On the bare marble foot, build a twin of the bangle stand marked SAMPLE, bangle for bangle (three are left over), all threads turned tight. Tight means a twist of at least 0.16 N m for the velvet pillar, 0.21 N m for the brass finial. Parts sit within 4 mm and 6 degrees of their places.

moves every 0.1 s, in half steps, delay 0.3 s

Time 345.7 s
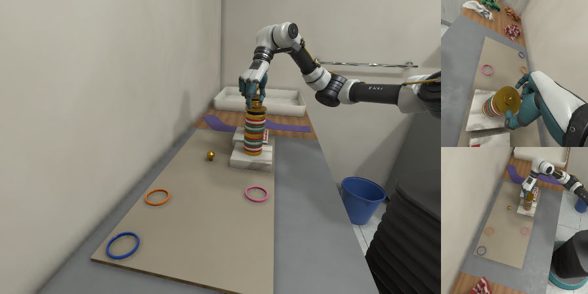C527 R531551433503600498438501421044t516508619i515590623m506543574r490540565l478539560e608546460

R451500522500544502500t499499500i500501500
R451508520502544502500t499499500
R451510516504544502500
R451514512504544500500
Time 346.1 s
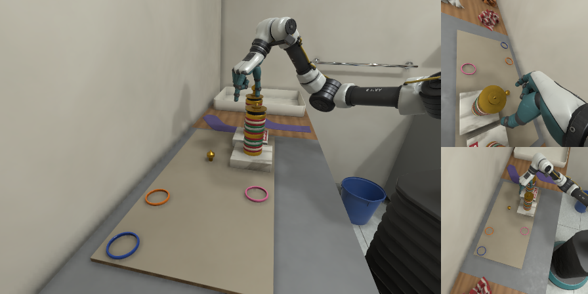C527 R523547438503600498419501441057t516498624i515596625m506543574r490540566l478539560e601550455

R450516506502544502500
R452520502502544502500
R454520500502544502500
R456522496504544500500
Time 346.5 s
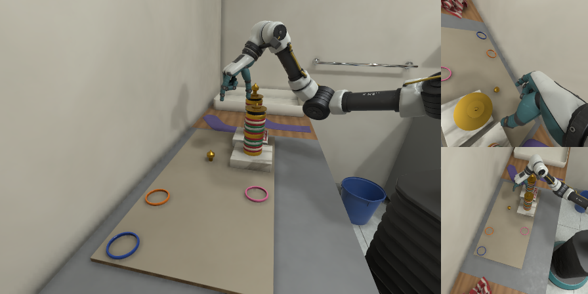C527 R512549442502600498405501470058t515497624i515597625m506543574r490540566l478539560e590556444

R458524492504544500500
R461526488502544502500
R465530486502544502500
R469532483502544500500
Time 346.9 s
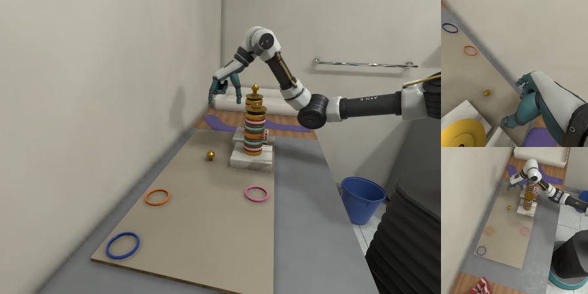C527 R504553442501600498400501495058t515497624i515597625m506543574r490540566l478539560e584560436

R473534481502544500500
R477534479502544500500
R483538477502544500500
R487544475502544500500
